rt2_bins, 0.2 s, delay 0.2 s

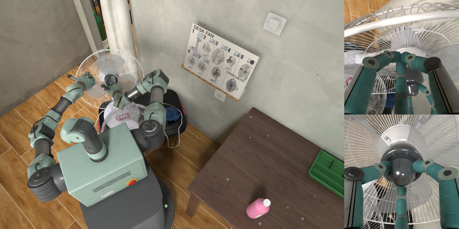R 665 -211 779, 95 -8 -30, -2 -98 21, 38, tips 0 -26 146, 24 14 146, -23 14 146. L 728 -101 829, 74 -47 -48, 41 -26 88, 0, tips 0 7 146, 7 -4 146, -6 -5 147. Base. Camera -398 -68 1949, 47 -26 -84, -48 -88 0

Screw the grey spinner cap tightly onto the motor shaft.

0 128 128 128 202 124 104 215 128 128 128 128 128 128 128 128 128 128 128 128 128 128 128 255 128 128 128 128 128 128 128 128 128 128 128 128
